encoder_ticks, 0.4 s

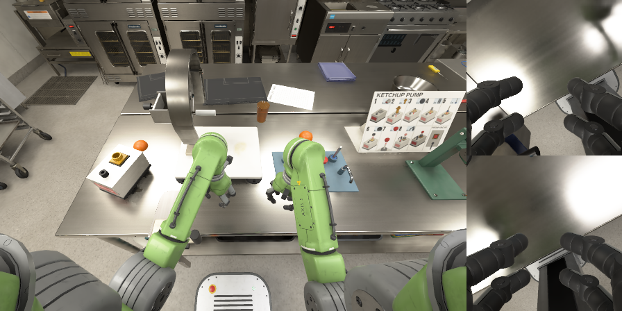R joints -5 -53 93 76 112 157 -123, 373 -172 158, 0 0 -100, -50 -87 0, 27, tips 18 -21 147, 18 22 147, -18 22 147, -18 -21 147. L joints -26 -41 95 61 66 -155 148, 386 51 163, 0 0 -100, -56 -83 0, 38, tips 19 27 147, 18 -27 147, -18 -26 147, -18 27 147. Torso joints 817. Base. Head 0 53. Camera 106 -1 766, 60 0 -80, -1 -100 0
1991,1450,3110,2908,3322,3836,645,27,18,-21,147,18,22,147,-18,22,147,-18,-21,147,1756,1583,3131,2743,2795,289,3728,38,19,27,147,18,-27,147,-18,-26,147,-18,27,147,817,0,0,2048,2042,2649

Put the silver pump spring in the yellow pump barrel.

1989,1451,3110,2906,3321,3836,646,27,18,-21,147,18,21,147,-18,21,147,-18,-21,147,1758,1583,3130,2743,2796,289,3726,38,19,27,147,18,-27,147,-18,-27,147,-18,27,147,817,-7,-105,2027,2043,2648
